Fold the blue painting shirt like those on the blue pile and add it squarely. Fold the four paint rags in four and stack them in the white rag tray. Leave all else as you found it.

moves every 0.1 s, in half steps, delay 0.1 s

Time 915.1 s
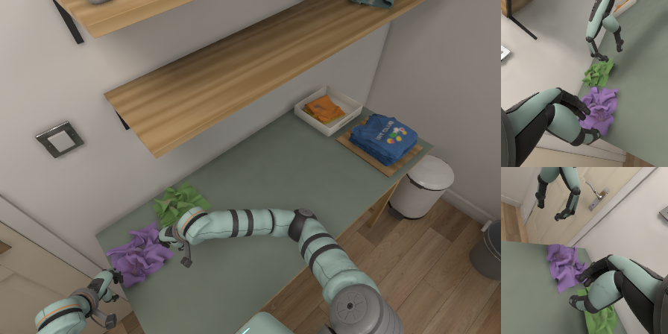C551 R426698337495600502405495530026t513521604i518560605m503560605e519680339 L393695307499600506502506400027t513481605i518441606m504441605e371655211

R470538517500486494500t500504500i500497500m500499500 L490530515494526500500
R470538517500486494500t500497501i500501500 L487532518497526500500
R470538514500488497500 L486536520497526500500
R473540514501492498500i500501500 L486538520496524502500
R474540515500496500500 L486540522496520502500
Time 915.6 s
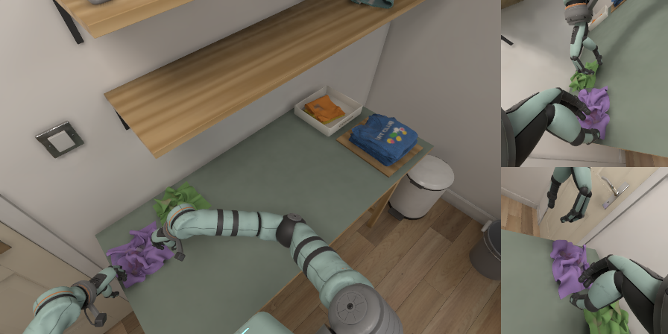C551 R417709341500600500402500518025t513521605i518559605m503559605e511681336 L389705312501600502477502403027t513481605i518441606m504441605e373661217

R476540513 L485544524499514502500
R478538513 L484548526499508502500
R483532511 L485548527
R485524508 L489538522
R491516505 L493528515
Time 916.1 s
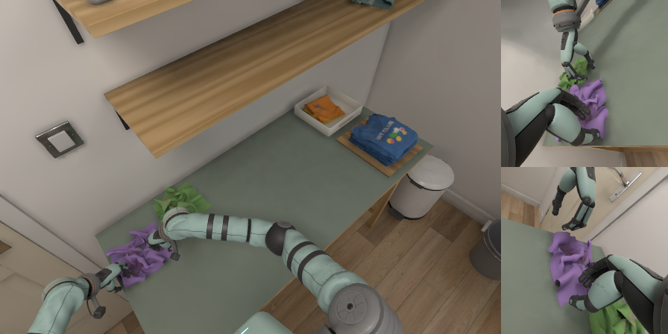C551 R410721345500600500401500517026t513520605i518559605m503559605e506683332 L385718319501600499467500405027t513481605i518441606m504441605e378669226

R497506500 L498512506
L502500501
R503496500
hold
hold
